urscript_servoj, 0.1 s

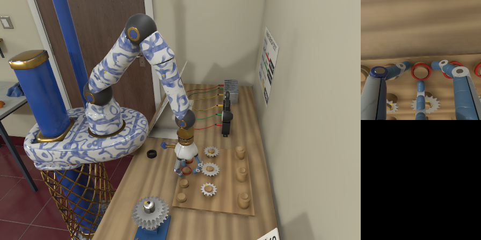R joints 22 37 1 125 -2 18 -68, 401 -136 847, 0 0 -100, 67 74 0, 51, tips 0 -33 146, 29 17 147, -29 17 147. Torso joints 586. Base. Camera 403 -838 1553, -2 84 -55, 100 0 -3
servoj([0.3871, 0.6411, 0.0105, 2.1790, -0.0275, 0.3222, -1.1854])
rq_move(163)
set_thumb([0.000, -0.033, 0.146])
set_index([0.029, 0.017, 0.147])
set_middle([-0.029, 0.017, 0.147])
set_torso([0.586])
set_base([0.000, 0.000, 0.0000])

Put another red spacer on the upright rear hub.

servoj([0.3883, 0.6404, 0.0110, 2.1795, -0.0277, 0.3224, -1.1863])
rq_move(166)
set_thumb([0.000, -0.031, 0.147])
set_index([0.028, 0.016, 0.147])
set_middle([-0.027, 0.016, 0.147])
